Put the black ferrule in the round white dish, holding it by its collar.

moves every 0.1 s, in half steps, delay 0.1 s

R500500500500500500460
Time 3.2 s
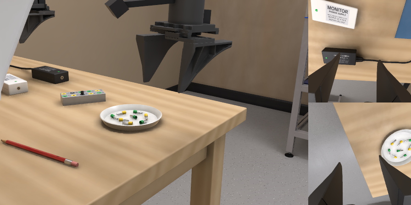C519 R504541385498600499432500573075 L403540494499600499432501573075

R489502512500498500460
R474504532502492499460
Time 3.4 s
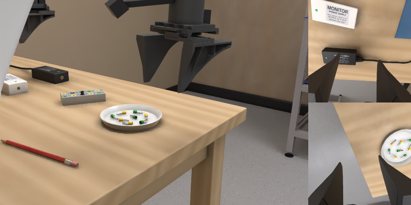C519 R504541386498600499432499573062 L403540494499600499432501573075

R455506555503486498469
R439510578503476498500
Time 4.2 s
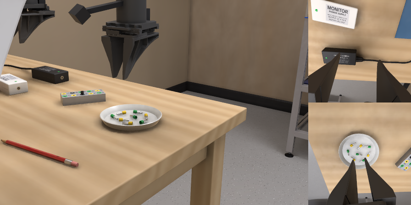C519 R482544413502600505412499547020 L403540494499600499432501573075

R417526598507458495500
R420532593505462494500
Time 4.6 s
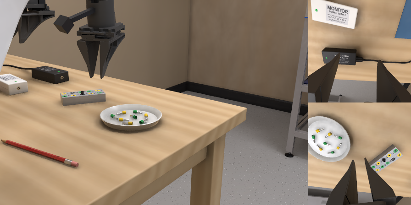C519 R468548429503599510403500525020 L403540494499600499432501573075

R453536563502484499500
R467536547501490497500
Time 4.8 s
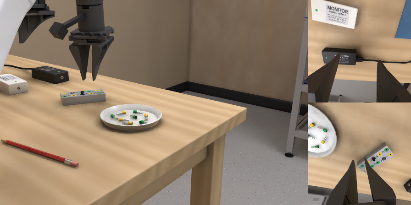C519 R463551436502599512402500518020 L403540494499600499432501573075

R481530530499494498500
hold
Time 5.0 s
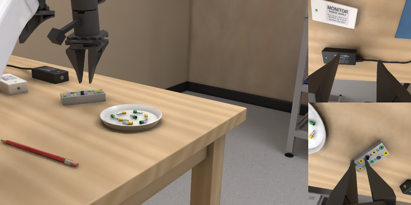C519 R460554440503599512401501516020 L403540494499600499432501573075

R496508505
hold
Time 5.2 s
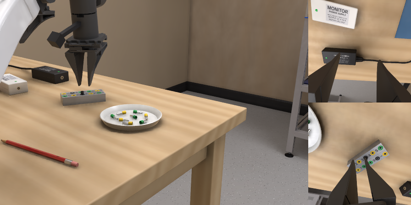C519 R460555441502599512401501515020 L403540494499600499432501573075

R498504501
R496512508
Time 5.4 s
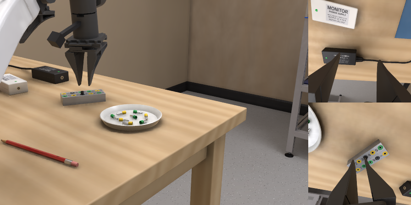C519 R459555441503599512401501515020 L403540494499600499432501573075

R489524520
R485534525
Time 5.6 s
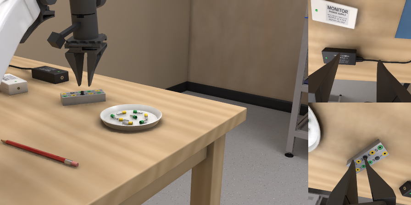C519 R459556442503599512401501515020 L403540494499600499432501573075

R485538520
R490528510
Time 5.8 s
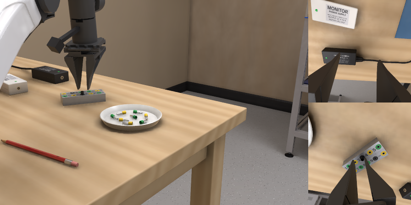C519 R458559444503599512401501515020 L403540494499600499432501573075

R496516505
hold
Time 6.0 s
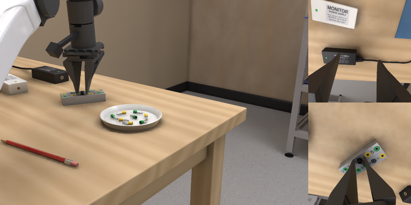C519 R457561445502599512401501515020 L403540494499600499432501573075

hold
R499506498499500498487
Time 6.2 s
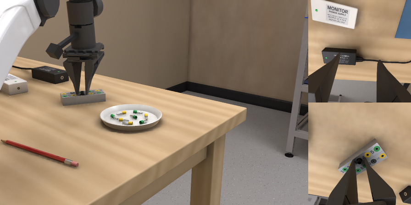C519 R457561445502599512401501515020 L403540494499600499432501573075

hold
hold
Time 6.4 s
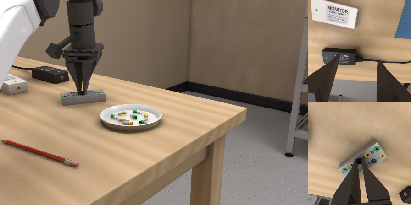C519 R457561445503599512401501515008 L403540494499600499432501573075

R502506499500500500497
hold
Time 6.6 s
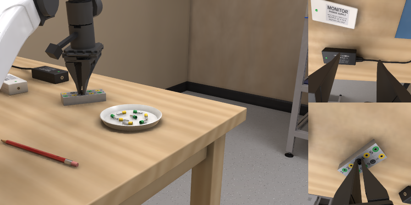C519 R457561445503599512401501515008 L403540494499600499432501573075

R497506499497500499500
R499508498
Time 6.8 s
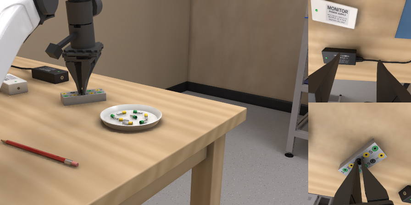C519 R457561445503599513401501515007 L403540494499600499432501573075

hold
hold
